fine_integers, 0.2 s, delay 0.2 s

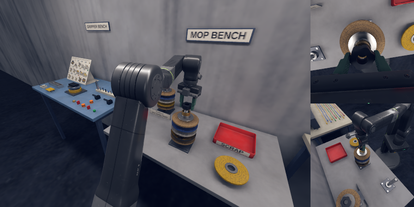R 294 -545 273, 0 0 -100, -96 -27 0, 54. Camera -96 -56 633, 71 -51 -50, -58 -81 0
29355,-54485,27337,-25019,18972,52,5407

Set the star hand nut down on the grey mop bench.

32688,-49973,29073,-20445,23819,47,4428
